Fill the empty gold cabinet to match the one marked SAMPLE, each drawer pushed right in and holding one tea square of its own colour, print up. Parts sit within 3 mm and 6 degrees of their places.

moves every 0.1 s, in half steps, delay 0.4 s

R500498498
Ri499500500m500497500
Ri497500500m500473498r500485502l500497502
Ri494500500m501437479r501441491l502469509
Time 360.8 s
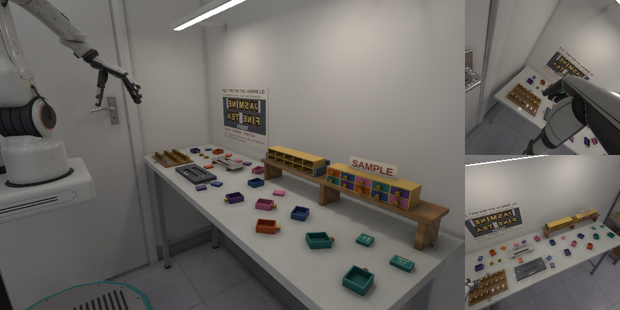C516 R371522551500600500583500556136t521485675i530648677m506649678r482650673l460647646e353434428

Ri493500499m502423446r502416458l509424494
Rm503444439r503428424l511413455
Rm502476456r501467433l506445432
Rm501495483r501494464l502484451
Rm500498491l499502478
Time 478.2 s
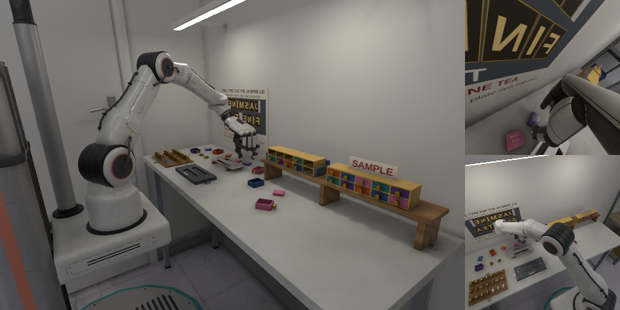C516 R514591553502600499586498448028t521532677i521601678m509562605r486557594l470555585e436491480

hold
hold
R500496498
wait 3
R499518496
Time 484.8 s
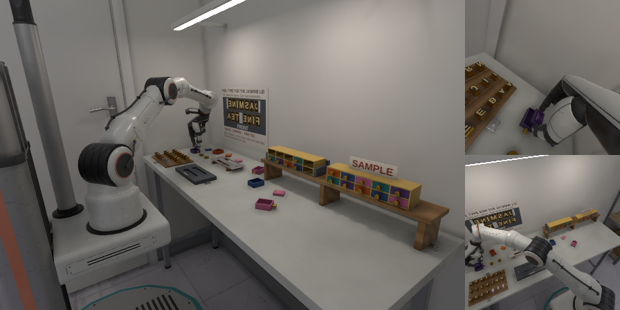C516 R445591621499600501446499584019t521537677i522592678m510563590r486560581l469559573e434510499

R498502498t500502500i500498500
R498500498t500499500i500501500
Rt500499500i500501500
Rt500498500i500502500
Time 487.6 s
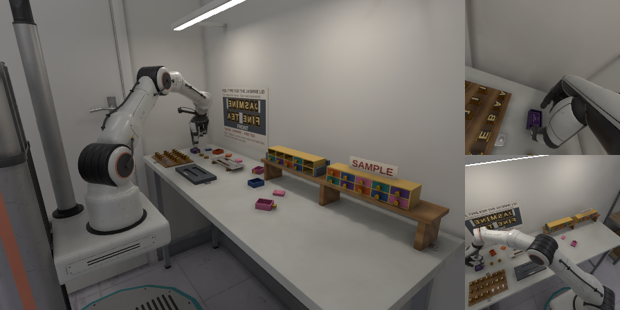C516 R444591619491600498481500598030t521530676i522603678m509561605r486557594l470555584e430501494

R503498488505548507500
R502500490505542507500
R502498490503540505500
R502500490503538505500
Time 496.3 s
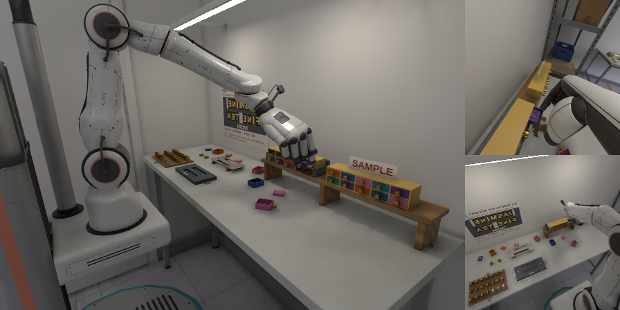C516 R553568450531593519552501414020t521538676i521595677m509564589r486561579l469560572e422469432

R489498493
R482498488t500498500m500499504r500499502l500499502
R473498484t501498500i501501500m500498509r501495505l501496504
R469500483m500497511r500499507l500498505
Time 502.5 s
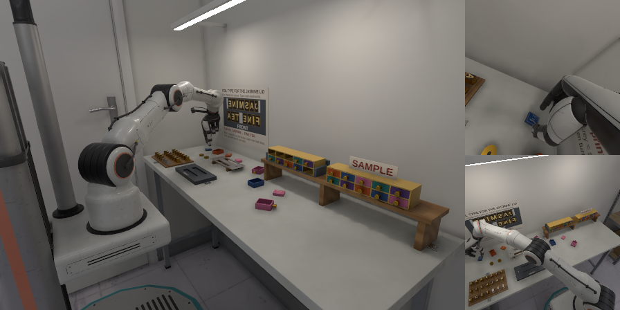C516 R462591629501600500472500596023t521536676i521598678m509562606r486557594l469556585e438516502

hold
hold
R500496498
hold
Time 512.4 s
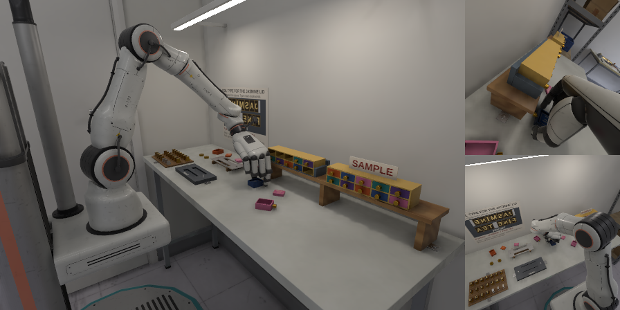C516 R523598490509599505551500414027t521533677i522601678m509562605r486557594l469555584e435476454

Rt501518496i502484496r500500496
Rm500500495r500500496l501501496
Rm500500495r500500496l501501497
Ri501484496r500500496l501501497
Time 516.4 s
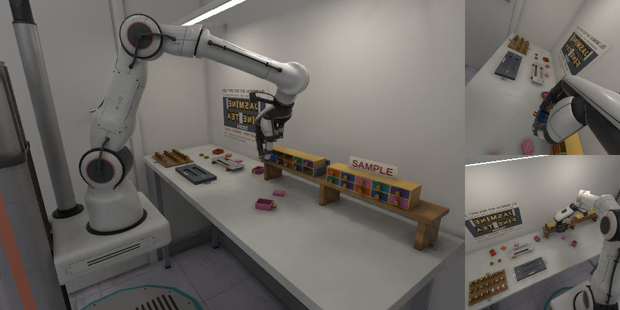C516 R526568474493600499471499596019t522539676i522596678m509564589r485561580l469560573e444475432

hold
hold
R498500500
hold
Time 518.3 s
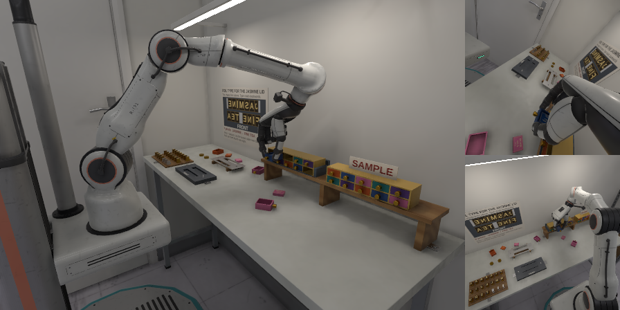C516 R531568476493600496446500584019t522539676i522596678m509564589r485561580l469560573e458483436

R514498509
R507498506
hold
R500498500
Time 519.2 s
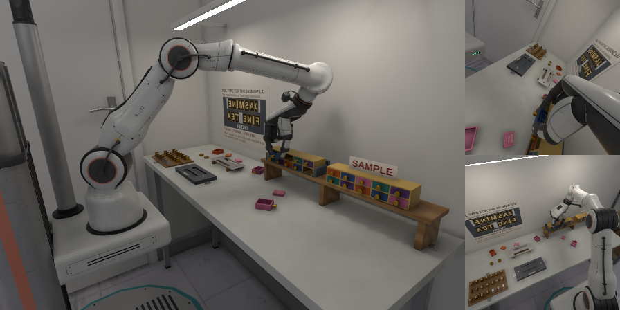C516 R538568480493600497447499585019t522539676i522596678m509564589r485561580l469560573e464488438

Rt500499500i500501500
R497498497t500498500i500502500
R495498497t500498500i500502500
R486498491t500497500i500503500
R477500483500502500500t500497500i500502500m500499502r500499501l500499501
R477500464500512500500t500497500m500499508r501496504l501497504
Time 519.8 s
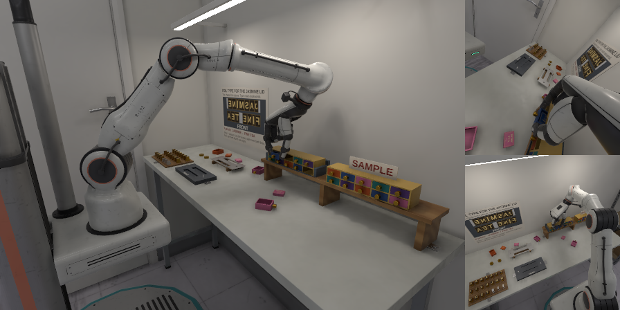C516 R538568480493600497447499585022t522537676i522598678m509564589r485561580l469560573e464488438

R483504447498522500500m500499508r500497509l502496506
R496504452500522500500m500500509r500498508l501499506
R507502467500518500500m500500508l500499503
R511500486498510500500m500498506r500500503l500500502
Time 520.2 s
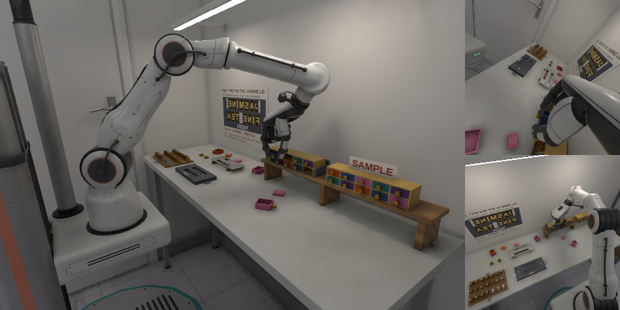C516 R534569477493600497448499586026t521534676i522601678m509563590r485560580l468559573e461486437

R510498500m500499505r500500503l500500502
R519498515r500500503l501500502
R529496519r500500503l501500502
R523496515l501500502
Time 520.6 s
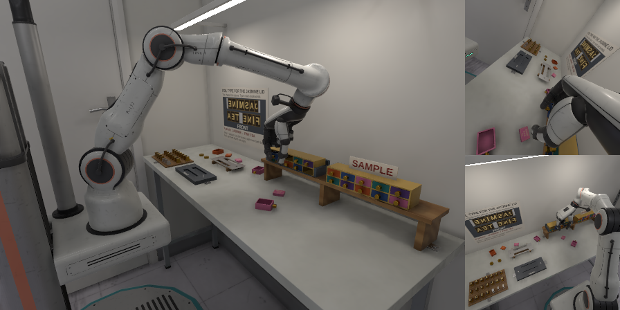C516 R535570468493600497462500592027t521533676i522601678m509562602r486557589l469556580e457482432

R512498509l500500502
R503498503r500500501
Ri499500500l500499501
hold
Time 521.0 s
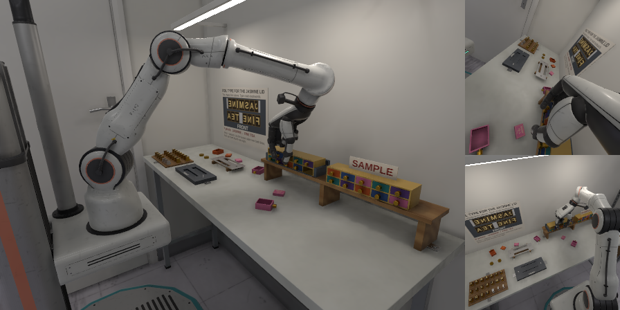C516 R540569471493600497462500592027t521533676i522601678m509561605r486557592l470556582e460484433

Ri498501500
R498498500t500499500
R489498495
R478498497500502500500
R465498517502506498500i499501501
R457498546502510498500i500500501
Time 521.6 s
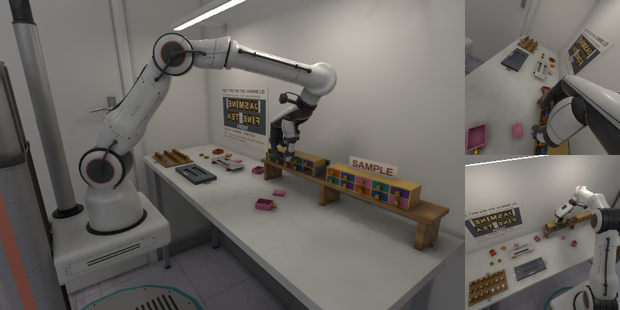C516 R540569472493600497462500592026t521533676i522600678m509562605r486557594l469555584e462486434

R454496578501512496500i501500500l501500501
R457498601501514496500
R457496609503516497500
R456498611503516495500
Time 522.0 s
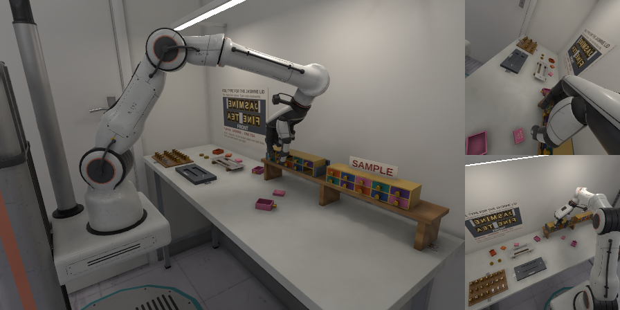C516 R535570474493600498465500594028t521532676i521602678m509562605r486557594l469555584e458483434

R454500611503516495500
R454504611505516495500
R456512613506516493500
R456520613506516493500
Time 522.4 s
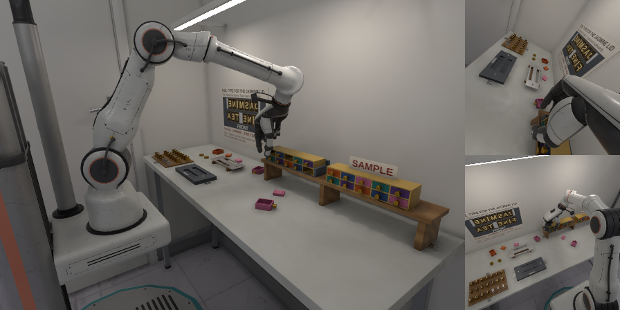C516 R526570496495600498475501597028t521532676i522601678m509562605r486557594l470555585e448478438

R456524611505516495500
R456524611505518495500
R456524611506518493500
R456526613504516493500
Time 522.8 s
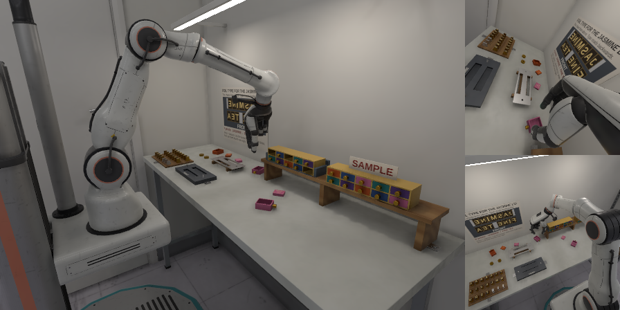C516 R517572521498600499487501599028t521532676i522601678m509562605r486557594l470555585e441475444

R456526613504516493500
R456526611506516493500
R456524611506516493500
R456526613504516493500
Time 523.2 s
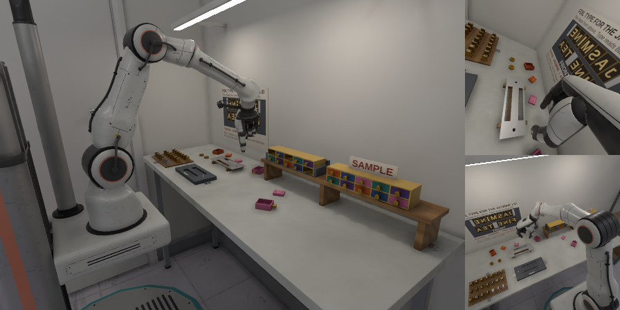C516 R508578546500600499501501600028t521532676i522601678m509562605r486557594l470555585e438476451

R457524609503516495500
R461522600503514495500
R471520575505510495500
R482518545505506495500
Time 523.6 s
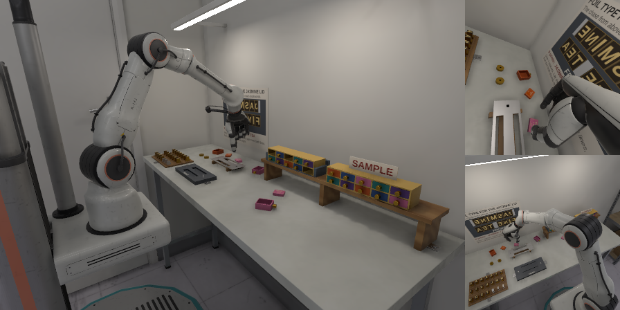C516 R500584568503600499511500599028t521532676i522601678m509562605r486557594l470555585e437480462

R491510521
hold
hold
hold
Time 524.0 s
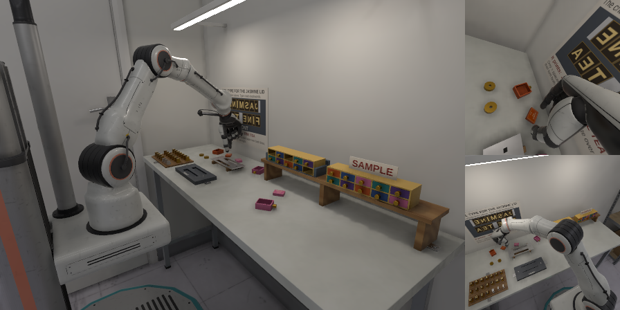C516 R492590590506600499522500598028t521532676i522601678m509562605r486557594l470555585e436486474

hold
R501498496500500500500
R503496497
R503496497
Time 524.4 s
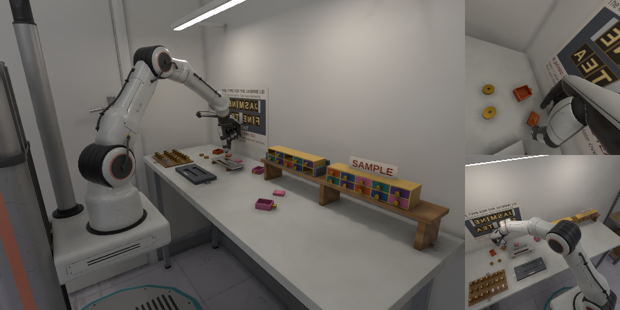C516 R491591592508600500523498597028t521532676i522601678m509562605r486557594l470555585e436487476

hold
hold
hold
R500516498
R502534500
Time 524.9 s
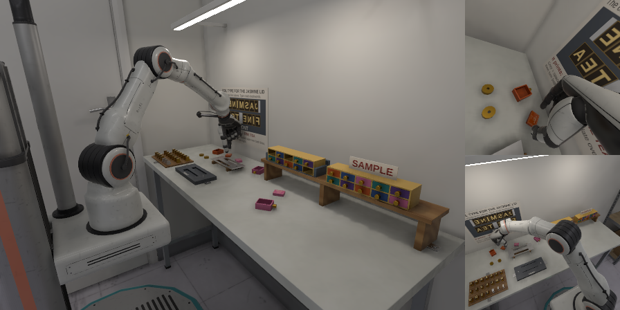C516 R492591592507600500523498597028t521532676i522601678m509562605r486557594l470555585e436487475

R500538500
R500526498
R499512496
hold
Rt500504501i500495500
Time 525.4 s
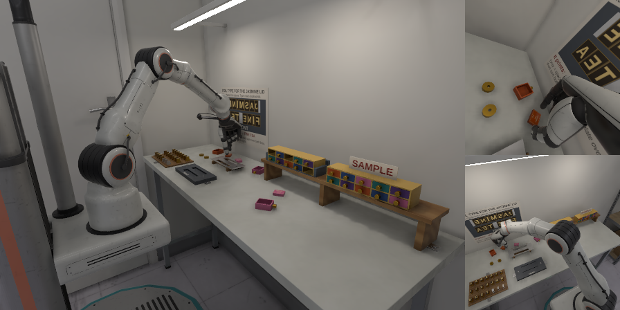C516 R492595592508600500523499597028t521532676i522601678m509562605r486557594l470555585e437488477

R500502498t500509501i500489500
Rt500502500i500497500m499500499r500500499l500500499
Rt500508498i500493498m500500496r500500496l500501497
R498504498t501509498i501494498m500499495l501500496
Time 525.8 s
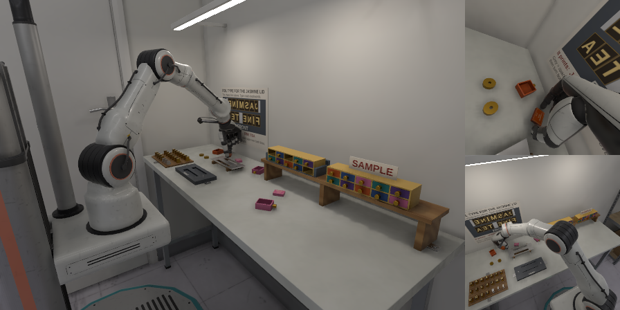C516 R492598592508600500523498597028t521532676i522601678m509562605r486557594l470555585e438489478

Ri500493499m500500495r500500496l501501496
Rm500500495r500500496l501501496
Rt501507499m500500495r500500496
Rm500500496r500501496l500501497
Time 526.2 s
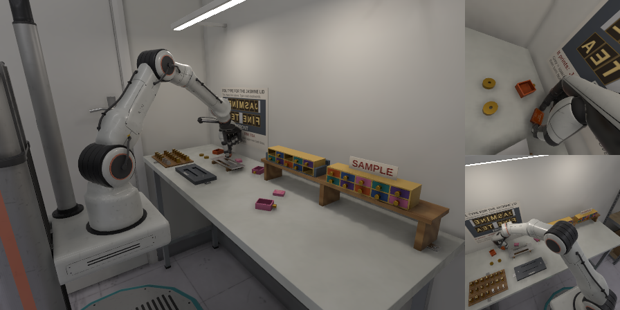C516 R492598592507600500523499597020t521537676i522594677m509562603r486557592l470556583e438489478

Rm500500496r500501496l500501497
Rm500500496r500501496l500501497
R498496498
R496482499500502500500m500501497r499501497l500501497
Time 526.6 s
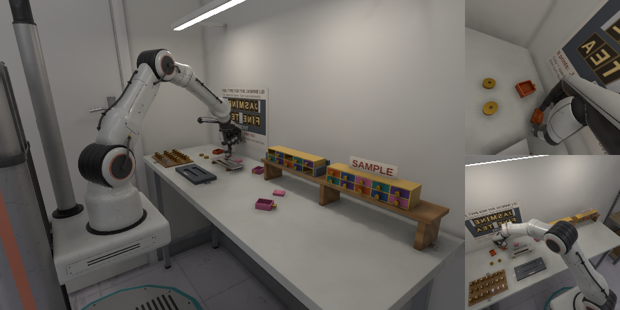C516 R492598592508600500523499597018t521537676i522593678m509561597r486557587l470557578e438489478

R490470506500510500500
R484464515502518500500
R476470523500524500500m500501499r500502499
R471478528500530500500
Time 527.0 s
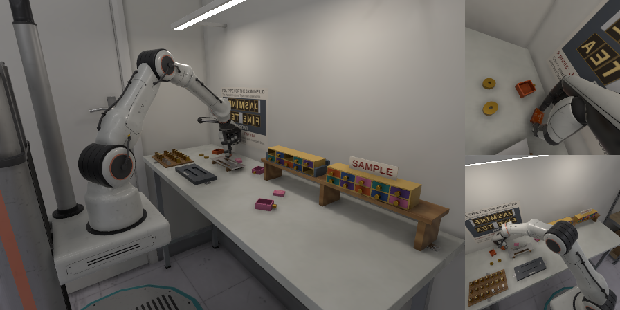C516 R492598592507600500523499597018t521538676i521593678m509561592r486558583l470558575e438489478

R468486532500532500500
R468492534500536500500
R468494534498536498500
R471494530498532498500
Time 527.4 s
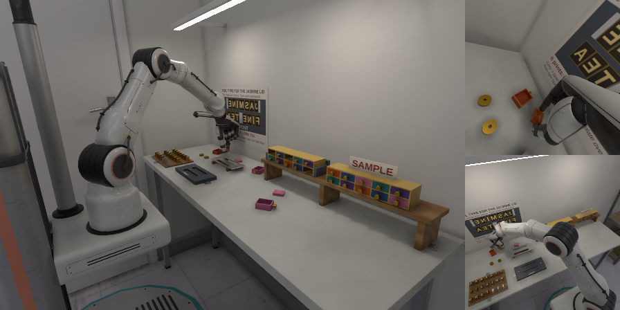C516 R488592596506600499537499593019t521538676i521593678m509563590r486559580l469559573e434488478

R479494522500524498500
R490496510
R498498502500502498500
R500498498
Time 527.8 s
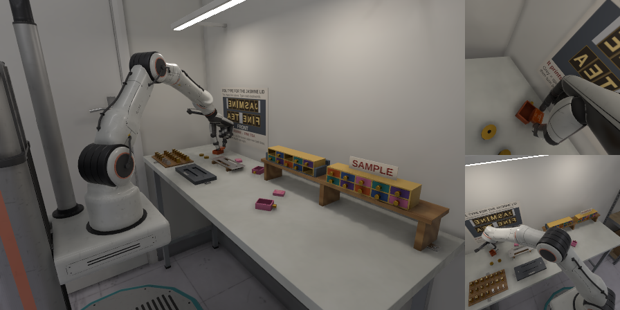C516 R481590604505600497560499580019t521538676i521593678m509563590r486560580l469559573e429490483

hold
R496500499
R490502506500498498500
R487506511500496498500t499506499
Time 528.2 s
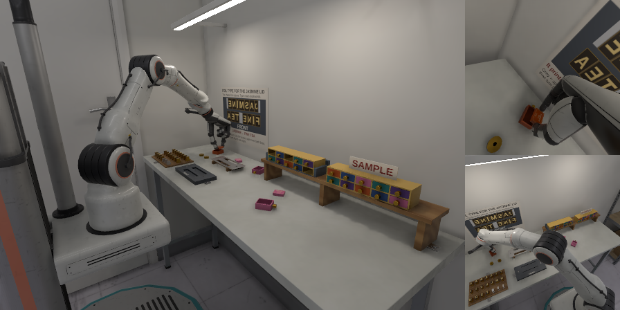C516 R479590606506600497567499575019t521538676i521593678m509563590r486560580l469559573e427492486

R490508508
R495510503
R498510500
R498506498t501504499i501496499
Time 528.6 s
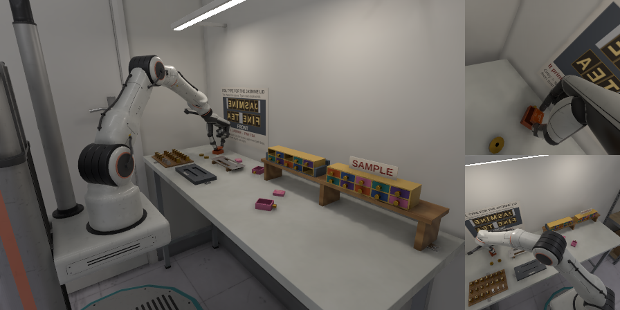C516 R478591607506600497566498575019t521538676i521593678m509563590r486560580l469559573e427493487

R497502497t500501500i500499500
Rt500499500i500501500
R499498496t500498500i500502500
Rt500498500i500502500
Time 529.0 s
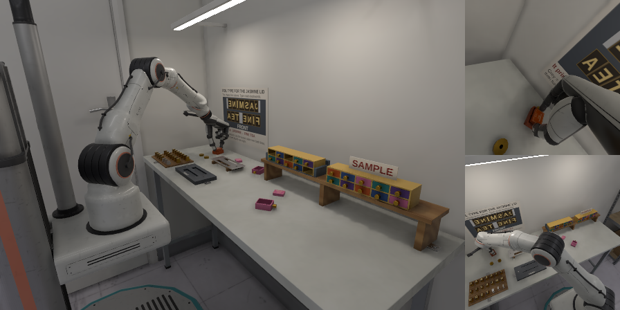C516 R477593608507600497565498576019t520538677i521593678m509563590r486560580l469559573e427494488

R500496498t500497500i500503500
R498494498t501494500i500507500m500499506r500498505l501498505
R498496498t501495500i500506500m500498510r500499506l500498504
Rt501497500m500498511r500499505l501497505
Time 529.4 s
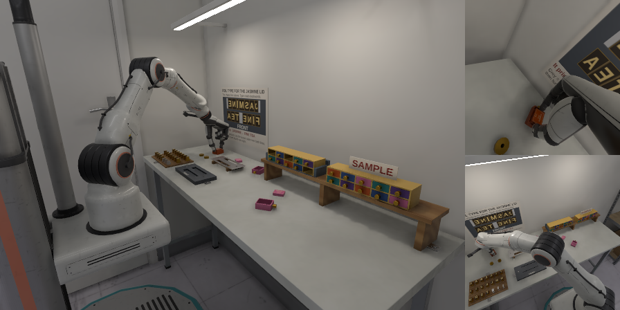C516 R477594608507600497565498576022t520536677i522595678m509563590r486560580l469559573e427494488

Rm499500508r500497505l501499506
Rm499501505r500497505
R500494498500496500500m500500503r500498505l500500505
R500484498500488500500m500500502
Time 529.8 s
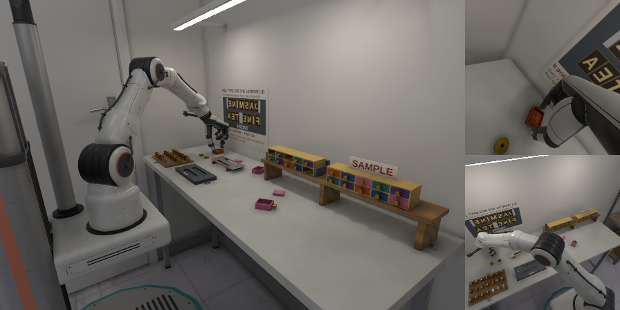C516 R477593608507600497565498576029t521531677i521602678m509562598r486559585l469557577e427494488

R500480498500478500500r500501502l500500502
R502484500500468500500r500501502
R502492500500462500500
R502494500500460500500
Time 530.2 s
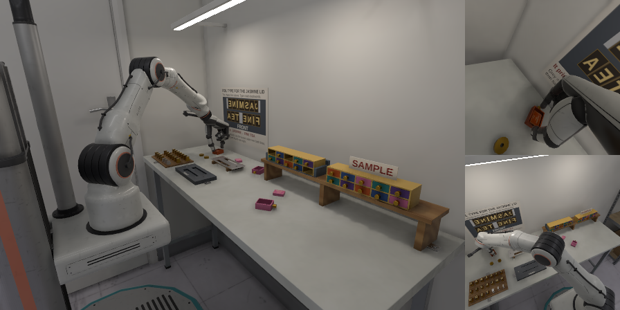C516 R477593608507600497563498577030t521531677i522603678m509561604r486556591l470556583e427494488

R504494501500458500500
R504496501500458500500
R502498500502458502500
R502500500502458502500
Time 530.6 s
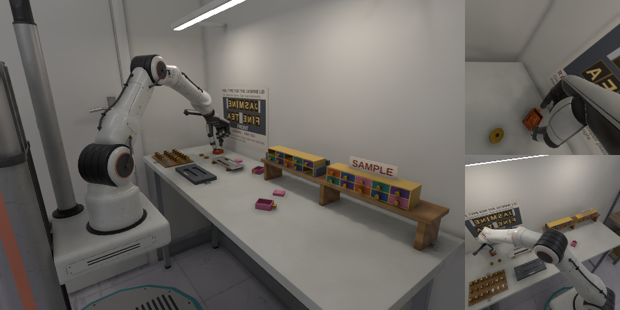C516 R477591609508600498542499591030t521531677i522603678m509561605r486557593l469556584e429492486

R504498501500456502500
R504500501500452502500
R503500503502446500500
R503500503500440500500
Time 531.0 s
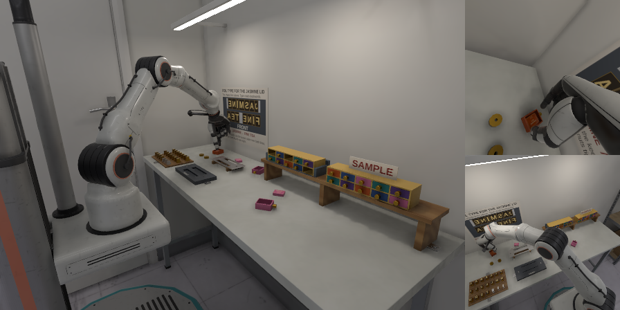C516 R477591609510600500511499599030t521531677i522603678m509561605r486557593l469556584e433493485

R504504501500440500500
R504518501500448502500
R504528501500462502500
R502530498500480502500
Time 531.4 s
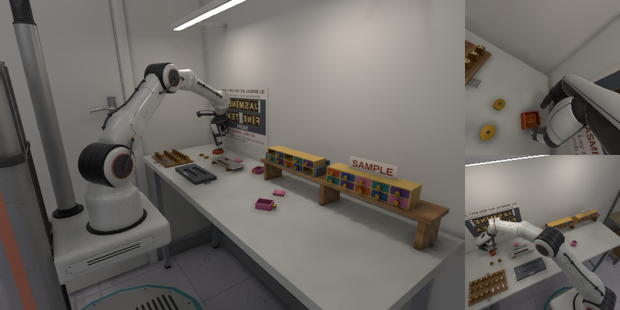C516 R478591611511599503472500596030t521531677i522603678m509561605r486557593l469556584e439499488

R498524498t501505500i500495500
Rt501510500i500490500
Rt500512500i500488500
R501498496t500503499i500497499
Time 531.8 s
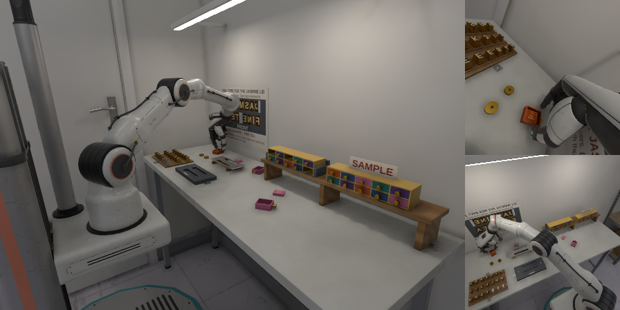C516 R479595612510599506441501581030t521531677i522603678m509561605r486557593l469556584e446511495

Rt500507498i501492498m500500498r500501497l501500498
Rt501513496i502485495m500500495r500500496l501501496
Rt501516496i502484496r500500496
Rt501517496i502483496m500500495r500500496l501501496
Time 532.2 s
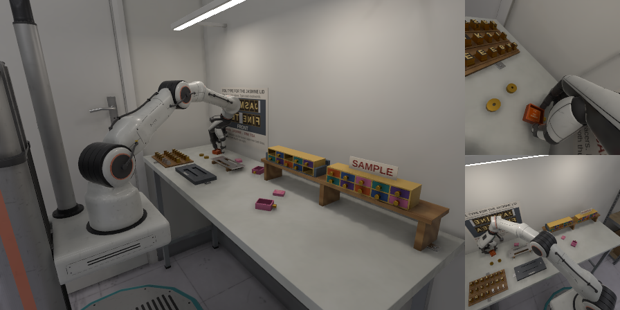C516 R479598612509599506440500580021t521537677i521597679m509561605r486557593l469556584e447514495

Rm500500496r500500496l501501497
Rm500500496r500501496l500501497
Rm500500496r500501496l500501497
Rm500500496r500501496l500501497
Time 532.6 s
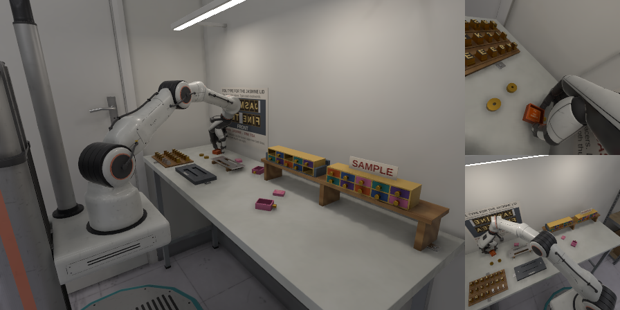C516 R479598611509599506440500580019t522538676i522595678m509562600r486557589l470557581e447514495

Rm500500496r499501496l500501497
R498496498m500501496r499501497l500501497
hold
Rm500502498r500502498l500500498
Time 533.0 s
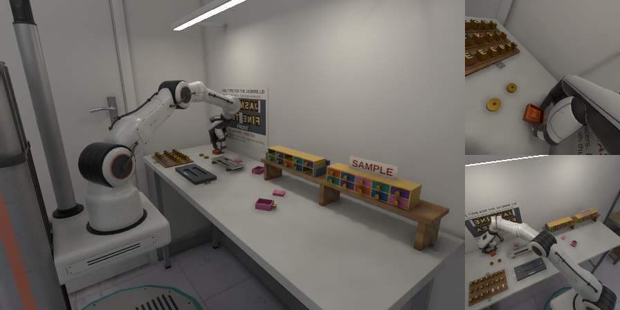C516 R479598611509599506440500580019t522538676i522595678m509562595r486558584l470558577e447514495

R498498498
hold
R498496498
R498486498
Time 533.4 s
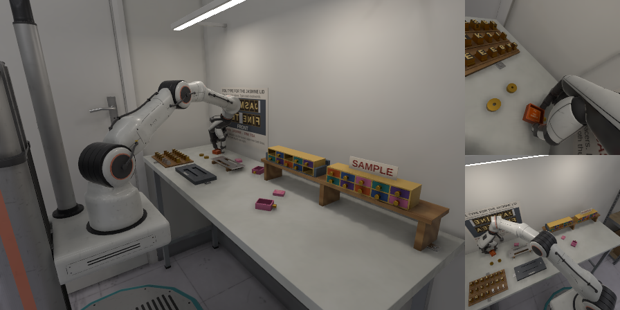C516 R479598611509599506440500580020t522538676i522595678m509563590r486559580l469559573e447513495

R501476496500502500500
R504464484500510500500
R507460469500522500500
R511462451502534500500
R514474440500542500500
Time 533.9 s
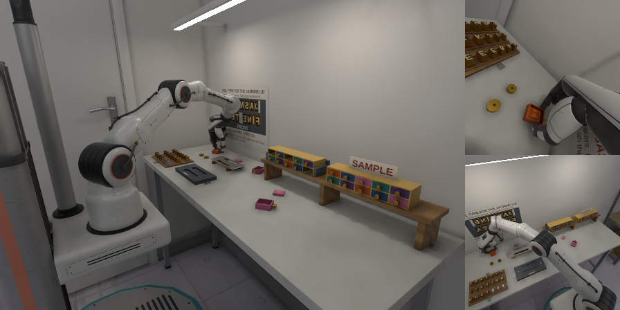C516 R479596611509599506441500580020t522538676i522595678m509564590r486560580l469559572e447513495

R515478432500548500500
R514478427500552500500
R516476422498554500500
R513478423498554498500
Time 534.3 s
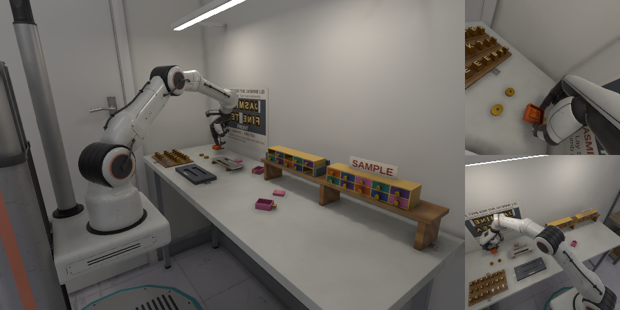C516 R481589604509599505458500591020t522538676i522595678m509564590r486560580l469559572e444501488

R512478427498552498500
R513480433498548498500
R514482438497544497500
R514482440496542499500
